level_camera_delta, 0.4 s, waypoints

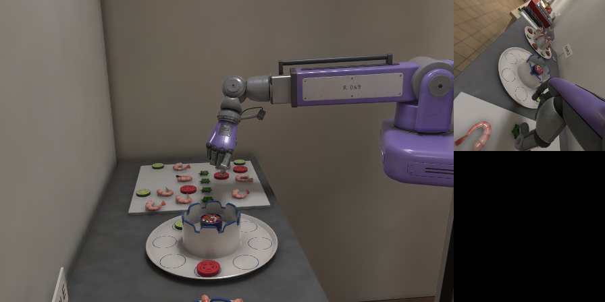R -12 419 1093, -13 98 12, -18 9 -98, 29, tips 16 15 107, 16 81 107, 7 36 87, -9 32 78, -18 32 70. Base. Camera 532, 0 31 95, 100 1 0

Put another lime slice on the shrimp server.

R505505629494559501499t500500500i500500501m500500500r500500500l500500501 B500500500
